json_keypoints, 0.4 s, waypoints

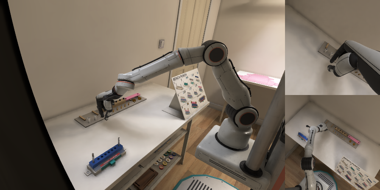R 675 387 879, 7 -1 -100, 100 0 7, 2, tips 22 49 176, 23 83 178, 9 62 105, -14 57 93, -30 55 84. Base. Camera -16 913 1406, 57 -71 -41, -76 -64 7
{"arm": {"points": [666.8, 387.6, 998.5, 663.8, 386.6, 878.1, 685.7, 386.6, 879.6], "thumb": [21.8, 49.2, 175.9], "index": [22.6, 82.9, 177.8], "middle": [9.0, 62.0, 105.0], "ring": [-13.9, 56.7, 93.2], "little": [-30.3, 55.3, 84.2]}, "base": [0.0, 0.0, 0.000]}

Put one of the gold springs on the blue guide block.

{"arm": {"points": [754.2, 275.1, 994.1, 754.4, 275.5, 873.4, 778.8, 275.6, 876.0], "thumb": [21.8, 47.4, 176.3], "index": [22.2, 84.9, 178.2], "middle": [9.0, 62.0, 105.4], "ring": [-14.0, 56.7, 93.6], "little": [-30.0, 55.4, 84.6]}, "base": [0.2, 0.0, 0.000]}
